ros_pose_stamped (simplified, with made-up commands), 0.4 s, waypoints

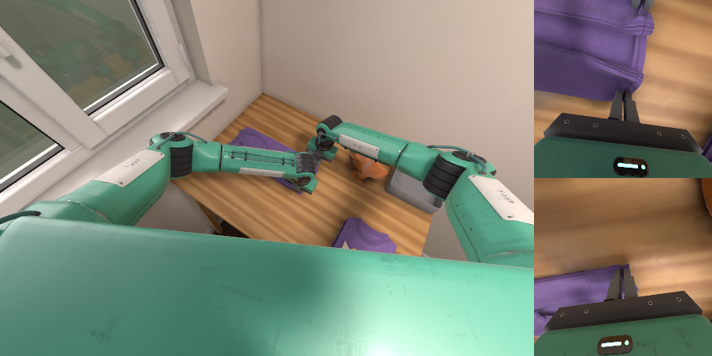R 640 -153 17, -5 2 -100, -47 -88 1, 5. L 511 -85 17, 14 -8 -99, -46 -89 0, 4. Base. Head 6 60. Camera 121 6 765, 50 5 -87, 10 -99 0
right_pose: {position: {x: 0.6402, y: -0.1531, z: 0.0167}, orientation: {x: -0.970, y: 0.242, z: 0.027, w: 0.004}}
right_gripper: {position: 0.0052}
left_pose: {position: {x: 0.5112, y: -0.0847, z: 0.0173}, orientation: {x: 0.968, y: -0.236, z: 0.079, w: 0.020}}
left_gripper: {position: 0.0043}
base: {forward: 0.0000, left: 0.0000, turn_left: 0.000}
head: {pan: 0.103, tilt: 1.046}

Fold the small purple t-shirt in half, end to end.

right_pose: {position: {x: 0.6361, y: -0.1606, z: 0.0275}, orientation: {x: -0.971, y: 0.237, z: 0.024, w: 0.005}}
right_gripper: {position: 0.0064}
left_pose: {position: {x: 0.5074, y: -0.0938, z: 0.0285}, orientation: {x: 0.968, y: -0.236, z: 0.078, w: 0.019}}
left_gripper: {position: 0.0062}
